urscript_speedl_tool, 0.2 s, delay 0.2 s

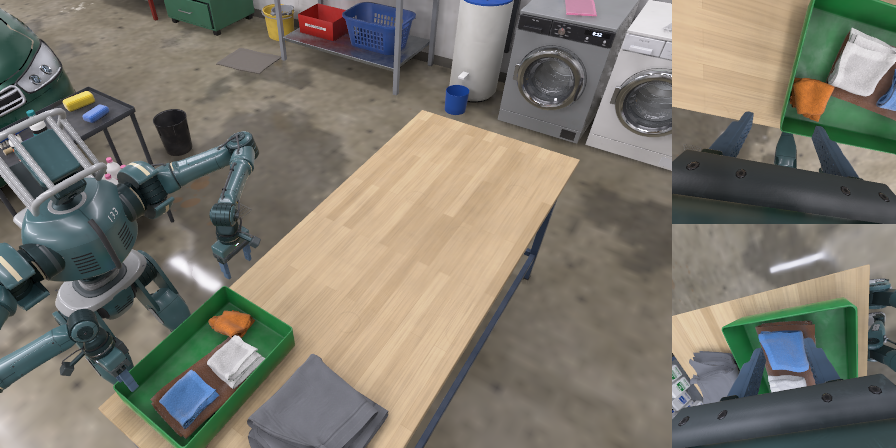R -588 1148 633, 21 96 -16, -77 26 57, 51. L -346 1116 988, 0 100 0, -59 0 -81, 78. Base. Camera 1350, -3 69 72, 100 4 0

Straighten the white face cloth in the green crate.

speedl(in_tool([0.000, 0.000, 0.000, 0.00, 0.00, 0.00]), a=5) # right
rq_move(136) # right
speedl(in_tool([0.000, 0.000, 0.000, 0.00, 0.00, 0.00]), a=5) # left
rq_move(68) # left
set_base([0.000, 0.000, 0.00])
